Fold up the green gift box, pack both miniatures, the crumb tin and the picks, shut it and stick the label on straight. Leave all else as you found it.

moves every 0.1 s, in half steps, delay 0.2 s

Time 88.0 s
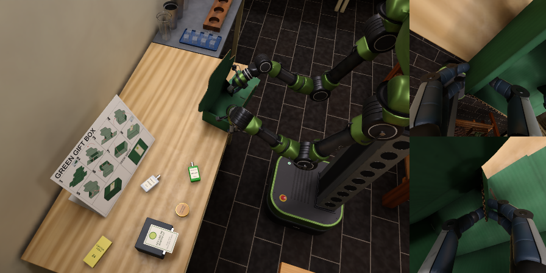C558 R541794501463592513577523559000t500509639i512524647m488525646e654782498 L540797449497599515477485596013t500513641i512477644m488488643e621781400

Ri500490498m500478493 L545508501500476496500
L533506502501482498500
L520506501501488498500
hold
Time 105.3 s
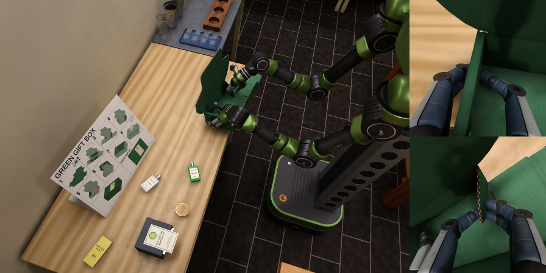C558 R541794500470595510579518559000t500505642i512519644m488520644e650780498 L517801458441579515535509593003t500510642i512490647m488489647e619780403

L507506504510504512500
L507506504509504514500t500492497m500522489
L507506504508504515500
hold
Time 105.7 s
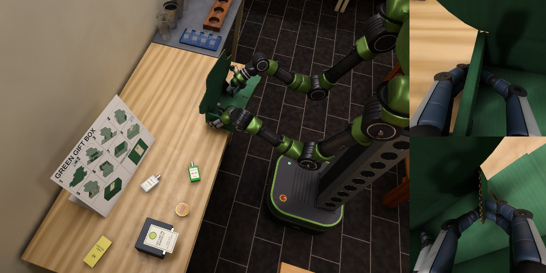C558 R541795501470595511579518559000t500505642i512520644m488520644e650780498 L517802458433573516533510594003t500511642i512491647m488491647e624782401

L505504503506504505500
L504502502504504500500
hold
hold
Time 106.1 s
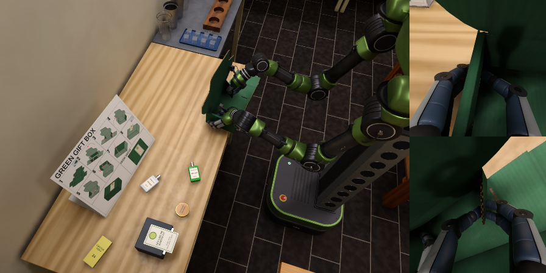C558 R541796501470595511579518559000t500505642i512520644m488520645e650780498 L517802458428568517532510594003t500512642i512492647m488491647e628783400

Lt500493497i500514493m500516492
Lt500498499i500505498m500506498
Lt500501500i500499500m500499500
R500504500t500516490i500488497m500485495 L504502500t500502500i500498500m500498500
R500504500 Lt500504501i500497500m500497500
Lt500505501i500497500m500496500
Lt500508502i500491499m500491500
Lt500510502m500490500
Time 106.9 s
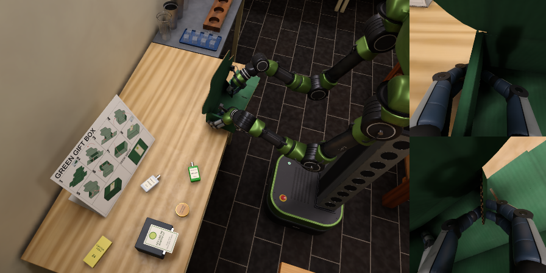C558 R541796501470595511579518559000t500505642i512520644m488520645e650780498 L517802459429568518533509594009t500514643i512488647m488489647e628783400

Lt500508502i500495500m500490500
Lt500503501m500493500
Lt500498501
Lt500495500i500501500m500501500
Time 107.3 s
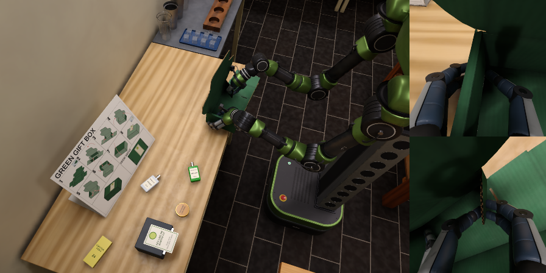C558 R541796501470595511579518559000t500505642i512520644m488520645e650780498 L518802459429568519533509594026t500524645i512481647m488480646e628784400

Lm500503500
Lm500504500
L500498500500500500500m500504500
L497496501495498497500
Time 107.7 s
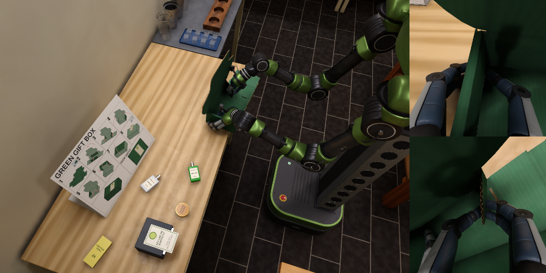C558 R541796501470595511579518559000t500505642i512520644m488520645e650780498 L518802459429568518533509594025t500521645i512481647m488478646e628783400

R502506501i500489497m500484494 L496492503489494494500m500503500
L495490504486496488500
L496488503486498479500t500499500m500501500
L496490503487500473500m500499500
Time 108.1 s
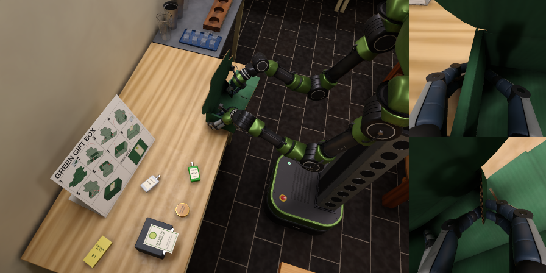C558 R541796501470595511579518559000t500505643i512520644m488520645e650780498 L517802459430570516532511594023t500521645i512481647m488481647e627783400

R504510497 L497490501486500470500
L500490500485502468500
Rt500516488m500486496 L500490500488502467500
L498490499498506474500
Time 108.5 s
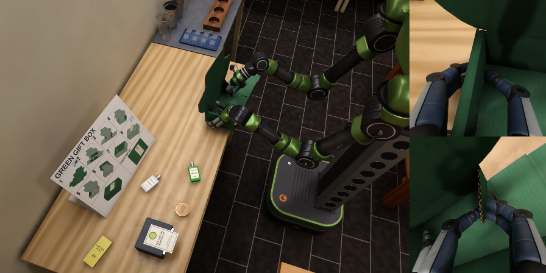C558 R540795502469595511579518559000t500505643i512520644m488520644e650780498 L517801459438577513534512593022t500520645i512481647m488481647e621781403

L499494497509510482500t500499500
L500496496518514487500
L503498495521514491500
L502498496517510493500
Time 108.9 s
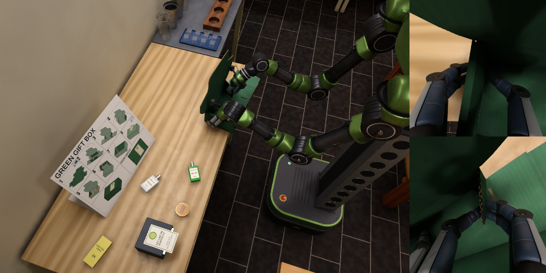C558 R541796501470595511579518559000t500505642i512519644m488520645e650780498 L517800459451586512538509592022t500520646i512481647m488481647e613778405

hold
hold
hold
hold
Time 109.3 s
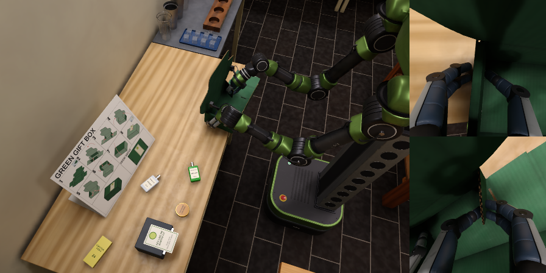C558 R541796501470595511579518559000t500505642i512519644m488520645e650780498 L517800459455586523544499590023t500521646i512481647m488481647e612777403

L496500500497500501500i500505500m500504500
Rt500516490m500485495 L490502502i500506500m500505500
L490500502500502500500t500499500i500506500m500505500
L494498499504504497500i500506500m500505500
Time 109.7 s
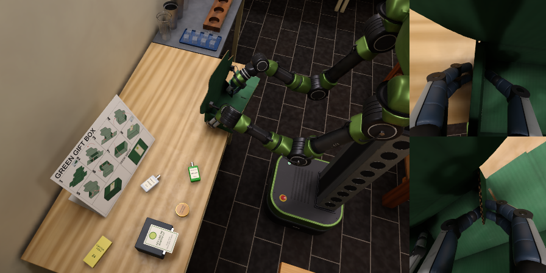C558 R541796501470595511579518559000t500505642i512519644m488520645e650780498 L517800459456587523544499590021t500521646i512483647m488482647e612777403

L497496496505506498500i500506500m500505500
L499498497505504498500i500501499m500505500
L501498498m500506500
Lt500493497i500506497m500504498
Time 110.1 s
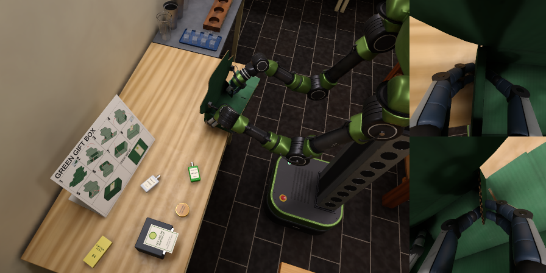C558 R541796501470595511579518559000t500505642i512519644m488520645e650780498 L515800459457587526546497589016t500521646i512488648m488488647e610776403

Lt500484494i500514495m500510495
Lt500476489i500519492m500516491
Lt500476489i500519491m500518491
Lt500482491i500518492
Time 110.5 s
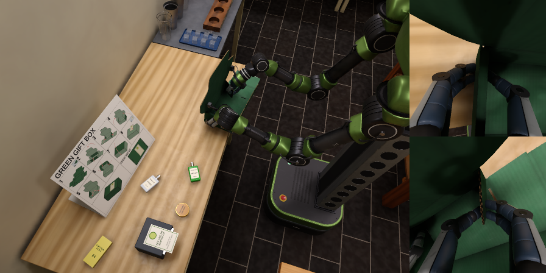C558 R541796501470595511579518559000t500505642i512519644m488520645e650780498 L515800459457586527547496588010t500517645i512490646m488490646e610776403

Lt500483492
hold
L504500502501500503500t500487495i500514494m500511495
L504504502503500508500t500491497i500511496m500508497
L504506502504500513500t500493498i500509497m500506498
L504508502507500517500t500495498i500508497m500505498
L504510502506498519500t500496499i500507497
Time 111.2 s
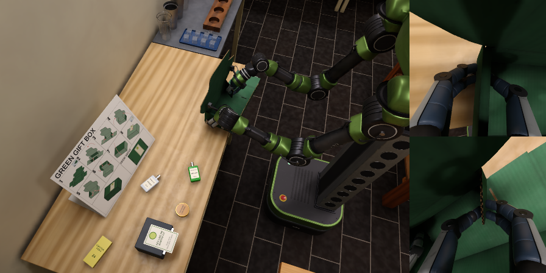C558 R541796501470595511579518559000t500505642i512520644m488520645e651780498 L515800458456586527546496589004t500514644i512492646m488492645e611777403

L503514499506498519500t500497499m500505498
L502516501505498521500t500498500m500504499
L502518501505498521500m500503499
L504516502505498521500i500506498
